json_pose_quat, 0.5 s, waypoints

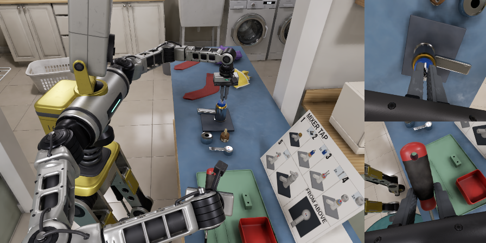R 448 -211 273, 0 71 -71, 100 0 1, 29. L 454 459 167, 0 -1 -100, -98 -21 0, 8. Base. Camera 456 -670 882, -14 77 -62, 98 18 0
{"right": {"position": [0.448, -0.211, 0.273], "rotation": [0.268, -0.652, -0.655, -0.273], "gripper": 0.029}, "left": {"position": [0.454, 0.459, 0.167], "rotation": [0.002, 0.779, -0.627, 0.002], "gripper": 0.008}, "base": [0.000, 0.000, 0.000]}

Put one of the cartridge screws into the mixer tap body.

{"right": {"gripper": 0.019}, "left": {"position": [0.453, 0.459, 0.135], "gripper": 0.000}}
